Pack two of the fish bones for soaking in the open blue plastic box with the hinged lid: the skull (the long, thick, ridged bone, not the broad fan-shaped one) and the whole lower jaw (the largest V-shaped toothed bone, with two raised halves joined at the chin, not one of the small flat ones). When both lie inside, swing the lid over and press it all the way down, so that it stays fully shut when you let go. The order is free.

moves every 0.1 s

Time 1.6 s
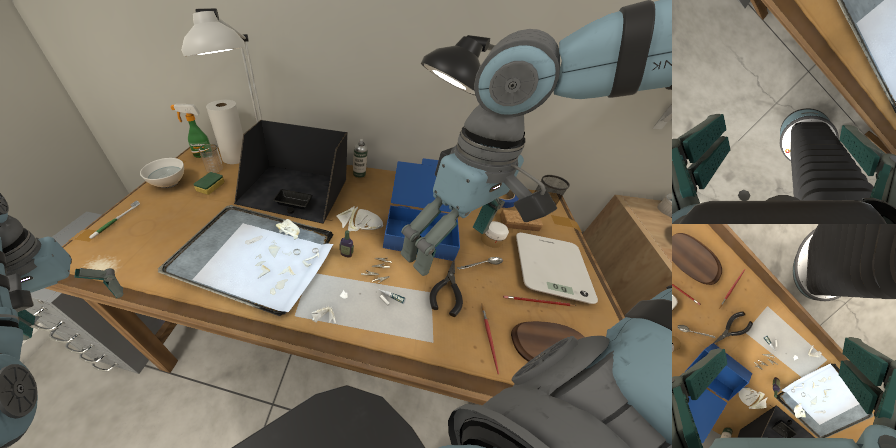C544 R540578320500600500414500449120e587504287 L385614316500600500586500551120e415575266

R500500500500500500460
R501501503500502501460
R501504509501505503460
R502508516501509506466
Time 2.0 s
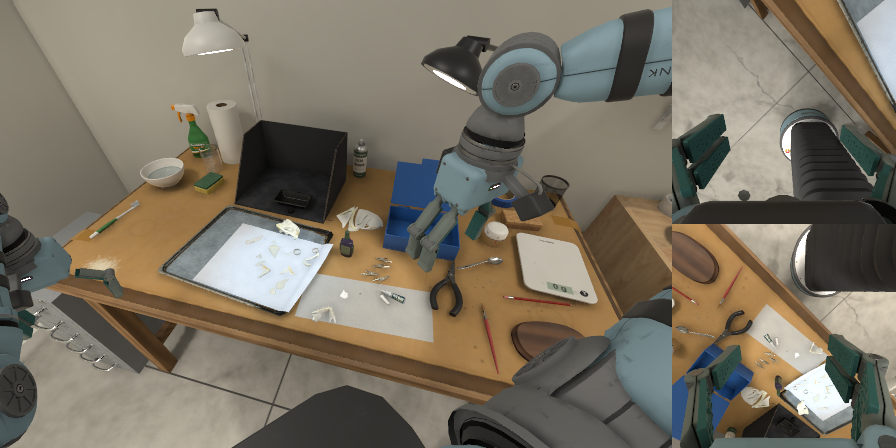C544 R540579323497600501412498453086e590507289 L386614316500600500586500551120e415575267

R503511522502513508500
R502514525502516508500
R501516525502517508500
R500518522501516508500
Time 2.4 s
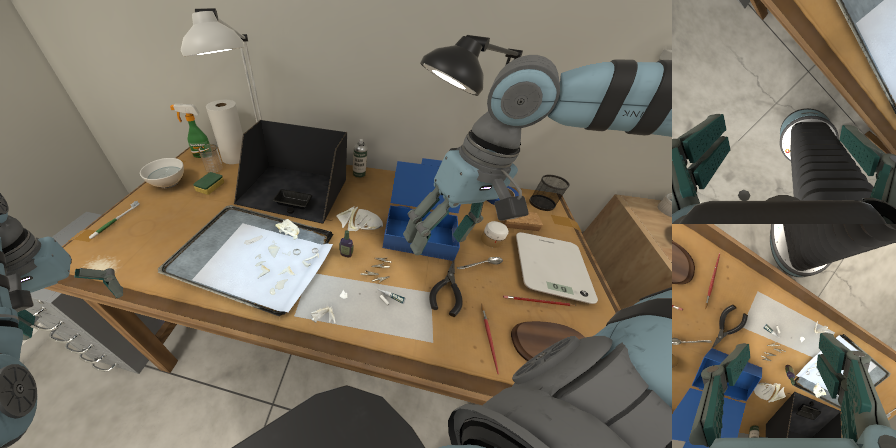C544 R541585333484599504404486474079e598524295 L385614316500600500586500551120e414575266

R498519521500517508500
R497520519499517507500
R496521518499517506500
R495521517498517506500
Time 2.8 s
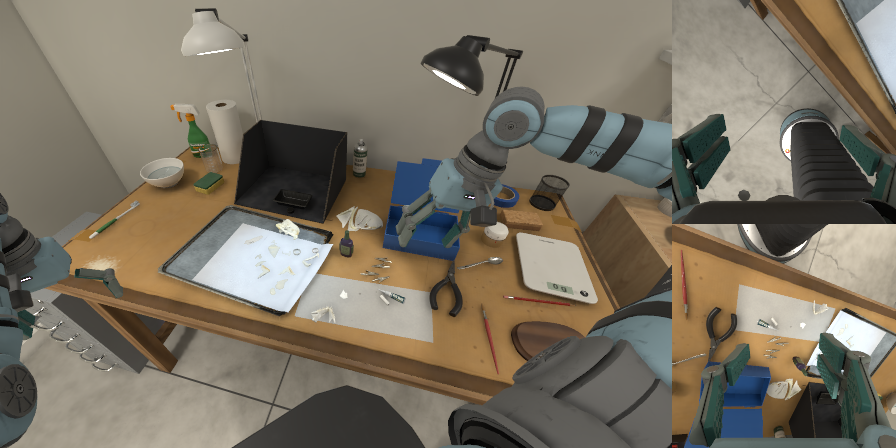C544 R539594341475597506403475499079e602543301 L385614316500600500586500551120e414575266

R494522515498517507500e497550510
R492523513497517507500e493567511
R489525512496517506500e489560509
R489525511495517505500
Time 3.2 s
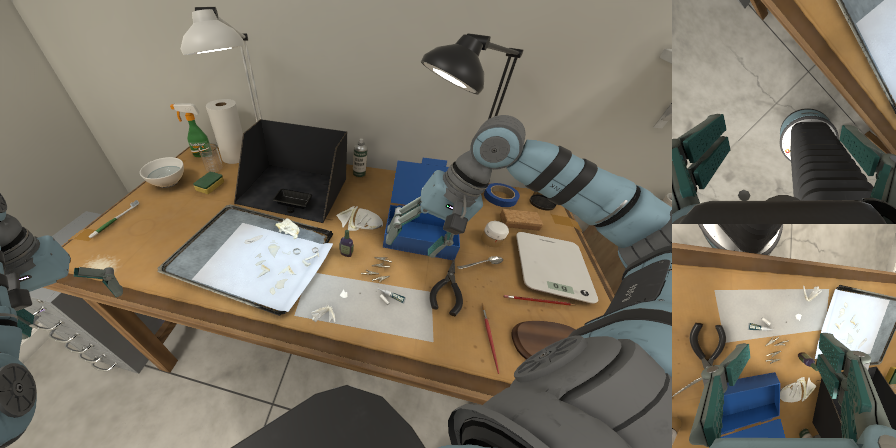C544 R536604347467594508409466524079e599565304 L385614316500600500586500551120e414575266

R487526509494517505500
R484526506493517505500
R483525504493516504500
R482525503493516504500
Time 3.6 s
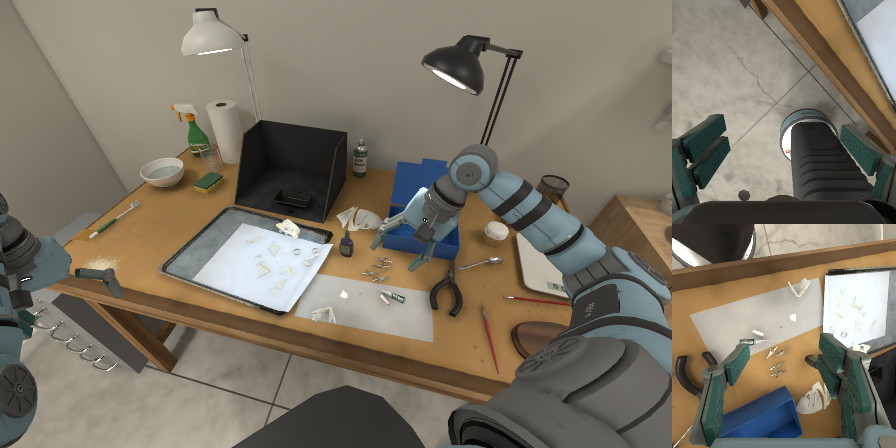C544 R529616349462592506421464549079e592582306 L385614316500600500586500551120e415575266

R480526501492516504500
R479525499491515504500
R477525497490515503500
R475524495490515503500
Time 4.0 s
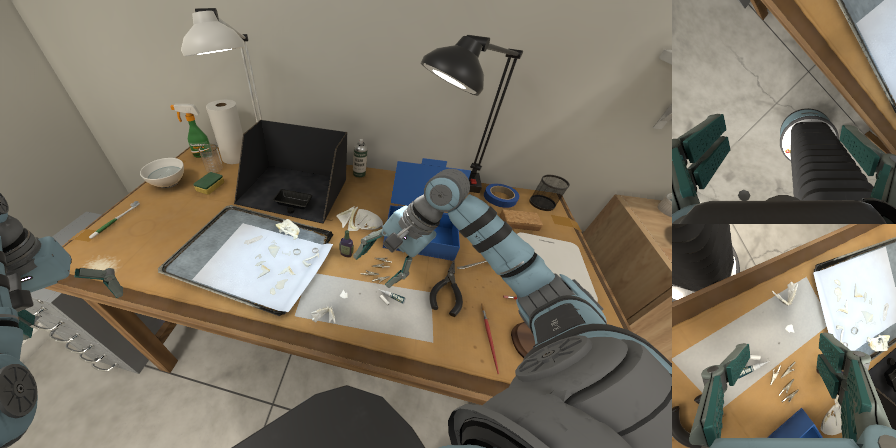C544 R520627349458591502436469570079e581597305 L385614316500600500586500551120e415575266

R473524492489515502500
R472523490489514502500
R470522488488514502500
R471519487488512501500
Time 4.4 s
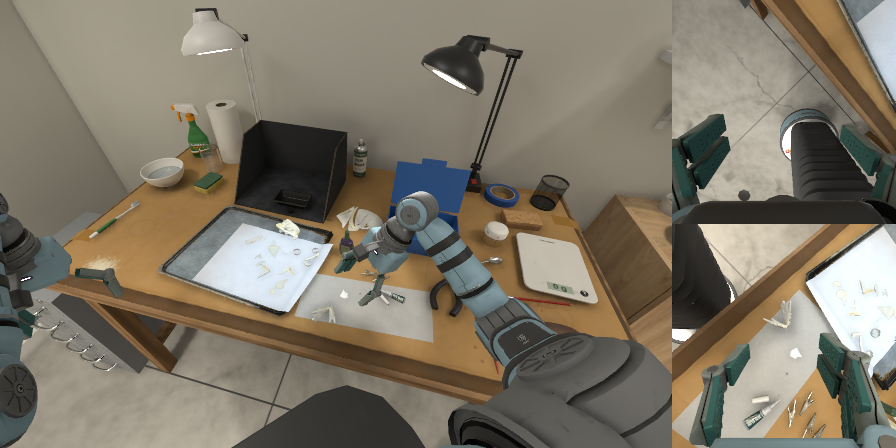C544 R508637345455589495453481586079e567608303 L385614316500600500586500551120e415575266

R473515487489510500500
R477512488492508500500
R484508491495506500500
R491504495497503500500
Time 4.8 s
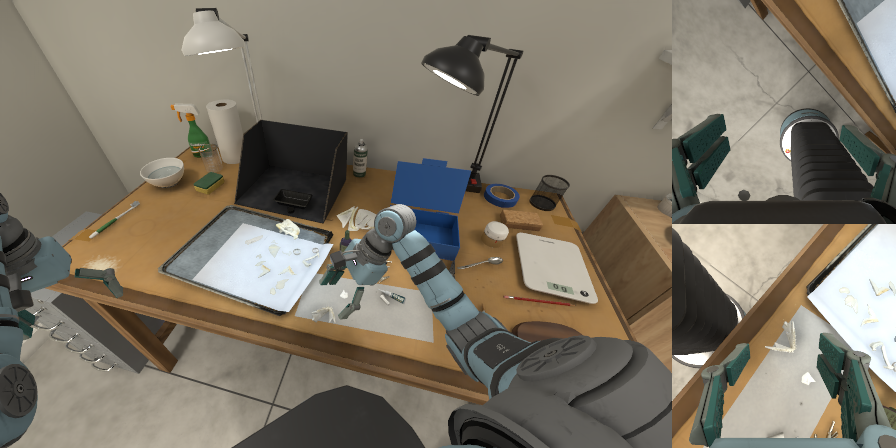C544 R499642340454588490463492593079e556614300 L386614316500600500586500551120e415575266

hold
hold
R500499500500500500500
hold
R500502500
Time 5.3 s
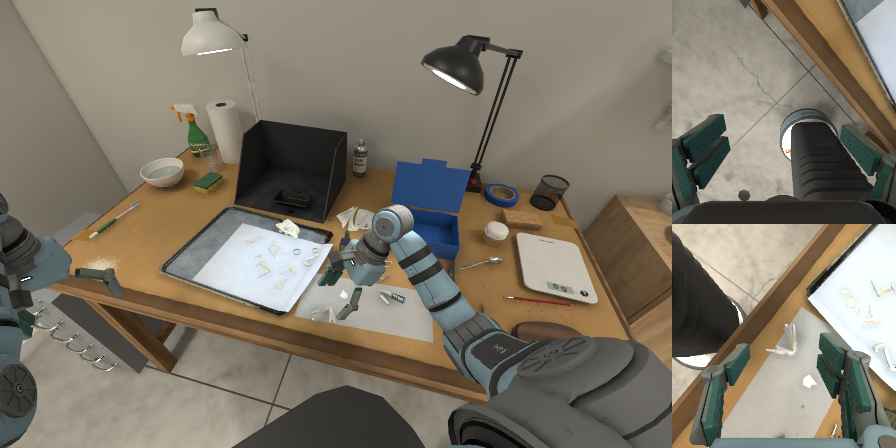C544 R498642340454588489463492593079e555615300 L385614316500600500586500551120e415575266

R498512499
R496522499
R494528499
R495528499
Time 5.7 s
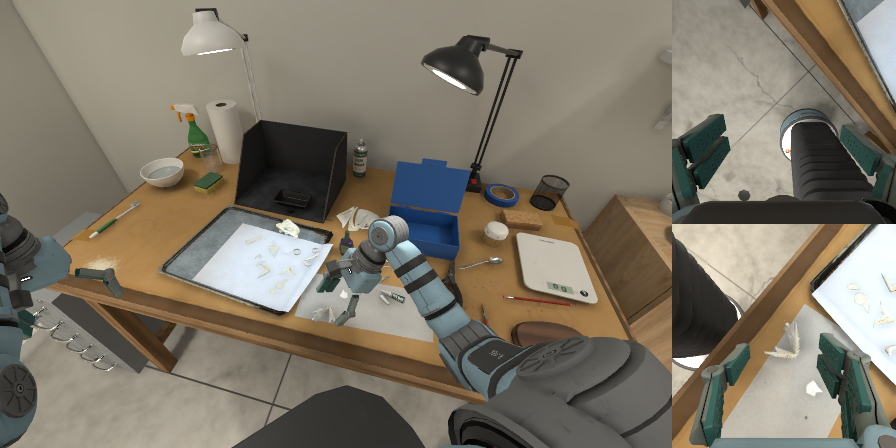C544 R497650340454588489463493593079e553617297 L385614316500600500586500551120e415575266

R497522499
R498515499501501500500
R499507499
hold
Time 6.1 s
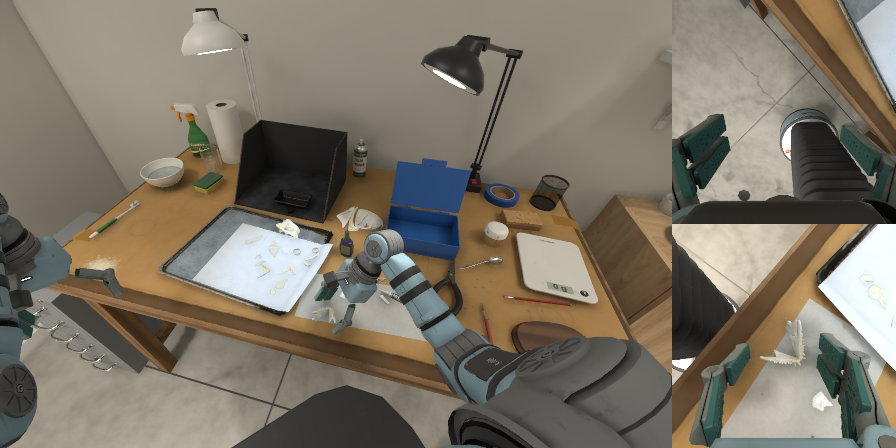C544 R496657339454588489464492593079e551619294 L386614316500600500586500551120e415575266

hold
hold
R500500500500500500469
hold
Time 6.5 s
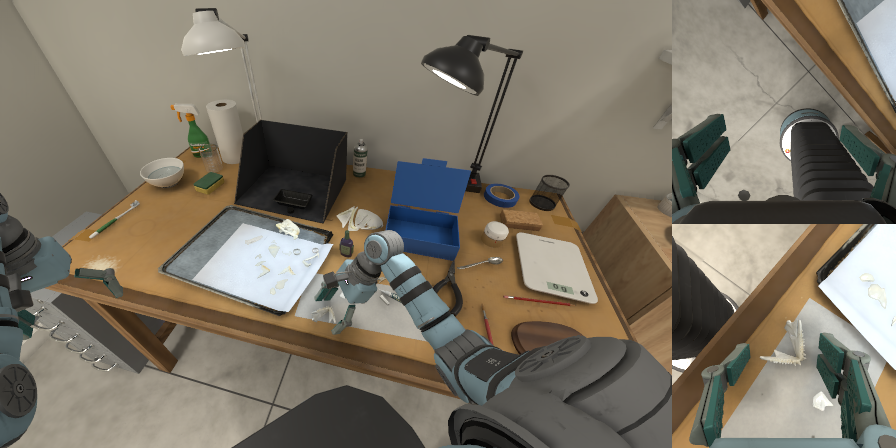C544 R496657339454588490464492593075e551619294 L385614316500600500586500551120e415575266

hold
hold
hold
hold
R500500500500500500494
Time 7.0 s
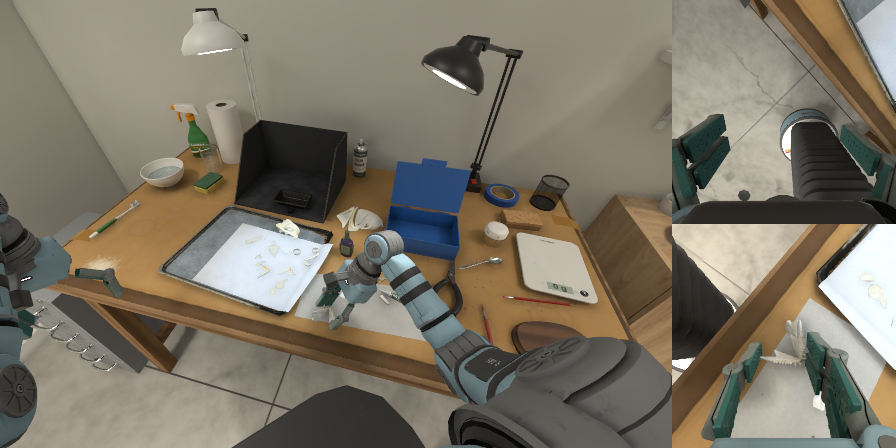C544 R496657340454588490464492593052e551619294 L385614316500600500586500551120e415575266

hold
hold
hold
hold
R501489501500501500500
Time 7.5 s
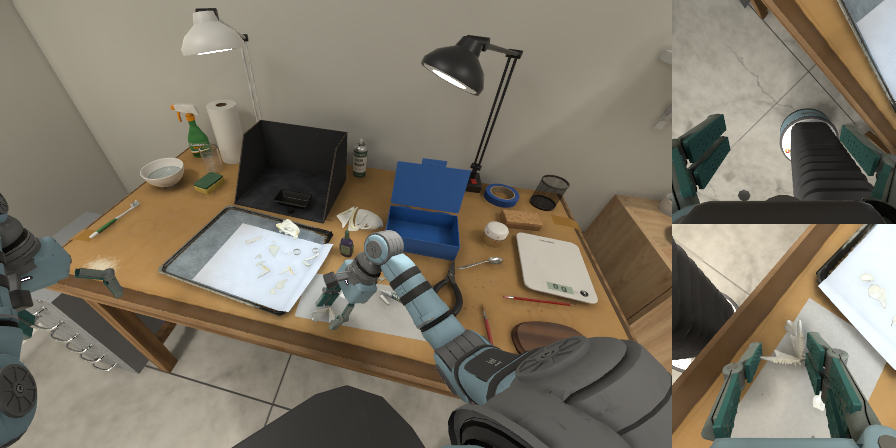C544 R496656340454588490464492593052e551619294 L385614316500600500586500551120e415575266

R503478503500502500500
R510473509500507500500
R518474516500513500500
R524480522500516500500
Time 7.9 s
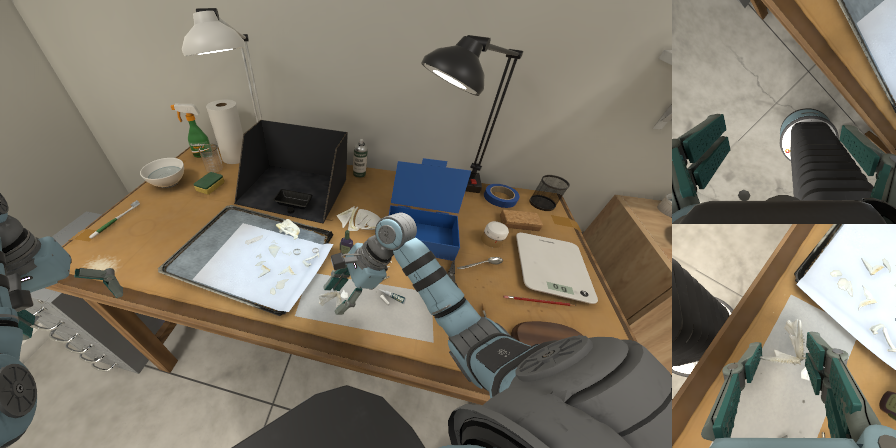C544 R501645345453588497477491597052e557615298 L386614316500600500586500551120e415575266

R527486525501517500500
R529489527501518500500
R530491528502519499500
R532492529502519499500
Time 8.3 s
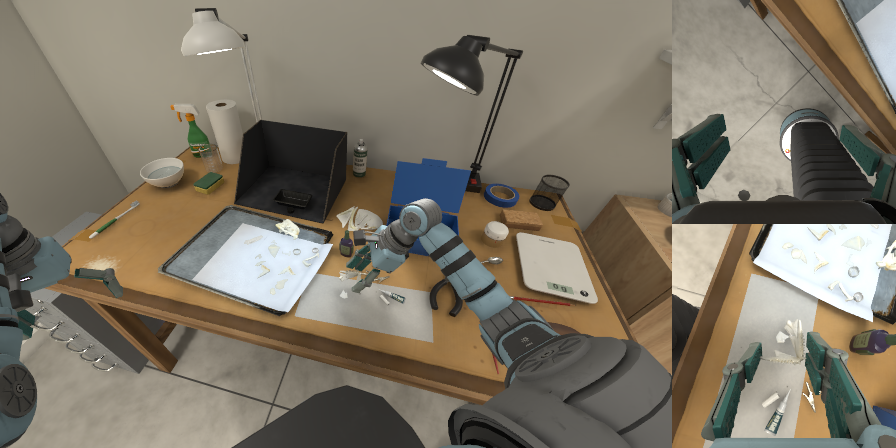C544 R514641356455589510503490599052e569609301 L385614316500600500586500551120e415575266

R534492530502519499500
R535492531502518499500
R536493533502518499500
R536495533502519499500
